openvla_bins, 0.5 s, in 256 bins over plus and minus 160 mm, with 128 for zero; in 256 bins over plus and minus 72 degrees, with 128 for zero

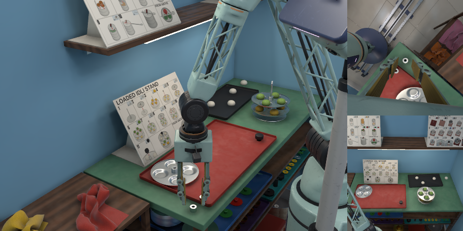R 68 278 1348, 2 90 44, -100 0 6, 52. Camera 1715, -2 -90 -43

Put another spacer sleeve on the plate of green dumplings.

128 148 137 128 128 128 76
